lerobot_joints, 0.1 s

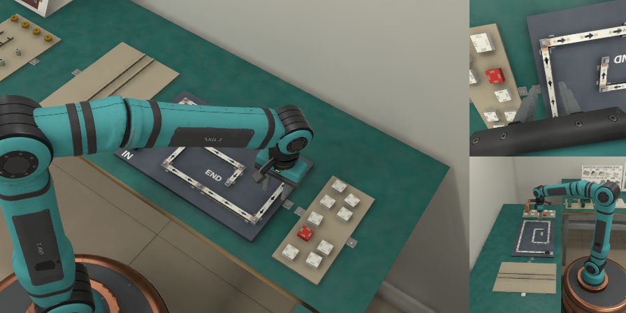R joints 49 -3 113 1 70 -40, 419 -413 62, 1 1 -100, 16 99 1, 39. Camera -392 -541 1179, 60 18 -78, 36 -93 7
{"j1.pos": 49.4, "j2.pos": -3.1, "j3.pos": 112.9, "j4.pos": 0.8, "j5.pos": 70.2, "j6.pos": -40.1, "grip.pos": 36}

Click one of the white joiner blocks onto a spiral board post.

{"j1.pos": 53.6, "j2.pos": 2.1, "j3.pos": 108.4, "j4.pos": 0.1, "j5.pos": 69.5, "j6.pos": -44.6, "grip.pos": 36}
